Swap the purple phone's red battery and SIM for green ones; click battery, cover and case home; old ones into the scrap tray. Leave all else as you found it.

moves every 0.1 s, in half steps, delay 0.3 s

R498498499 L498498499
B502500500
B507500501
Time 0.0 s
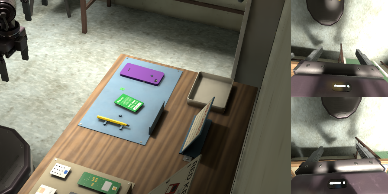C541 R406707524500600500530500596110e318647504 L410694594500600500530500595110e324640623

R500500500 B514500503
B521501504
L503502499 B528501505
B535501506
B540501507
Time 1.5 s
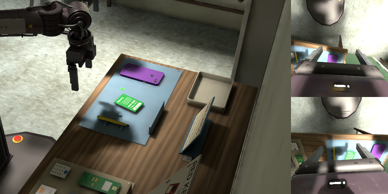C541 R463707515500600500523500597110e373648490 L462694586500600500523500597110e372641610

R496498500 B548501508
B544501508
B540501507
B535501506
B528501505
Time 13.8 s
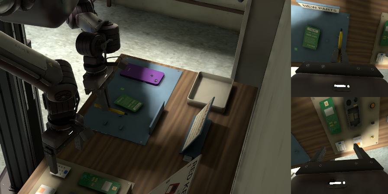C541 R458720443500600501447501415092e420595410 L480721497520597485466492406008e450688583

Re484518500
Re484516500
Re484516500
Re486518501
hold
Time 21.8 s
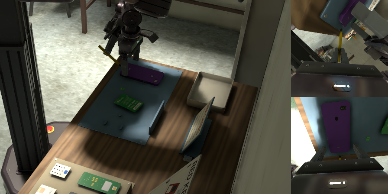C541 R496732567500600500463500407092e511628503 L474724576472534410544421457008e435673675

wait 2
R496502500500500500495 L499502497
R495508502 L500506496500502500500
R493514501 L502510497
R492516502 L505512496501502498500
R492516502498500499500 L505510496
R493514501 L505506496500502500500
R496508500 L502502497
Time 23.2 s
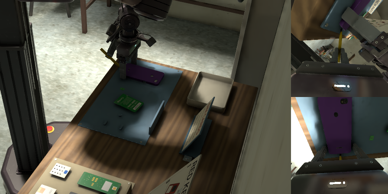C541 R494737568500600499463499407087e511632506 L476727575470534411543421456008e438674673

R497500498500500500460
hold
R498498499
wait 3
R498500499502500501460
R498500499502500501490
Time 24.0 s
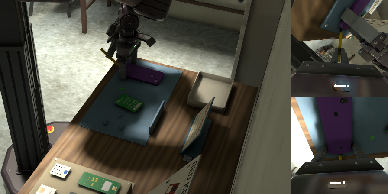C541 R494737568500600499463499407076e511632506 L476727575470534411543421456008e439674673

R499500497500500500490
R499500497500500500490
hold
hold
hold
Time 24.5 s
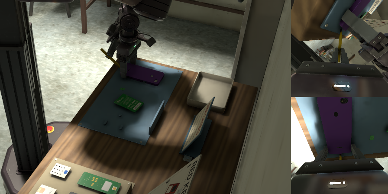C541 R494737568500600499463499407075e511632506 L476727575470534411543421456008e439674673

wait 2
R496500500502500501500 L505498496
R493498501503500504500 L508500493
R489496503 L508502493
R486494504503500506500 L510502494
R485490506505500507500 L510506494e517498503
R483486506 L513510493e518494505
hold
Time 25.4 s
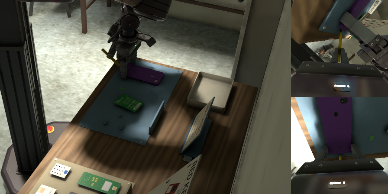C541 R494737568500600499463499407075e511632506 L477727575469533411543422456008e440675672

R484494507503500506500
R484498507
hold
hold
R484498507505500507500
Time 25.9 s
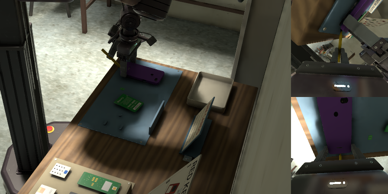C541 R494735568498600500463499407075e511631504 L476727574468532411543421456008e442674673

R484498507506500510500
R484498507506500510500
R484498507504500509500 L512508495
R491498504503500504500 L503504499
R496498503502500501500 L494500503
R499494502501500498500 L491498504
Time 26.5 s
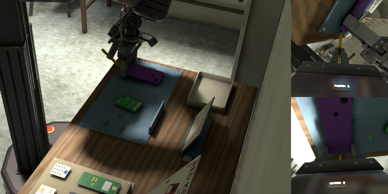C541 R494735568496600501463499407075e511631503 L476727574468532411543421456008e442674673

R498488499e503486502 L489496503
R494480490498500495500 L490494501
R490476476497500494500 L489492503
R482476451 L489490503
R471480424499500497500 L490490501
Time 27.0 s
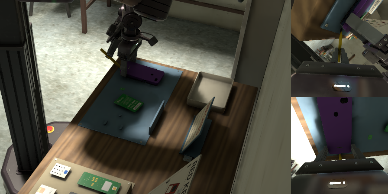C541 R494734568496600501463500407075e511630503 L475727575470534411543421456008e440673675

R466486405 L492490498
R465490398500498500500 L494492499
R464494397
R461496398
R463498399e405504376
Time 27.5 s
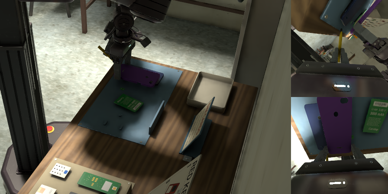C541 R489729552500600500463500407075e508625490 L473725576470534411543421456008e438672677

R463502399e368520371
R462504396500498500500e342510382
R463504394e335484406
R463508394
R463510399
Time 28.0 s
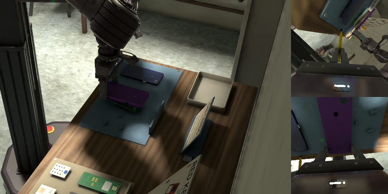C541 R479728525499600500464500407075e484625458 L473724576470534411543421456008e437671677

R463512399
R463516399498498499500
R466522405
R470526414
R477524439
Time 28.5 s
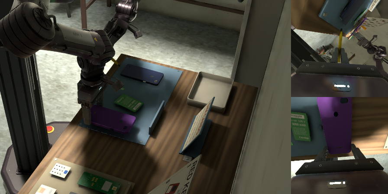C541 R469731496499600501465500406075e441616441 L473724576470534411543421456008e438671677

R487522465
R494514485
R497508498500500500517
hold
hold
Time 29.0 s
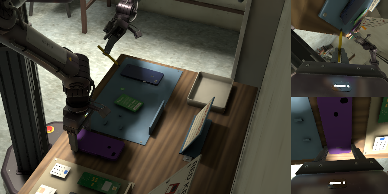C541 R462737477499600500465500406075e426610442 L473724576470534411543421456008e438672677

R499500502
hold
hold
hold
hold
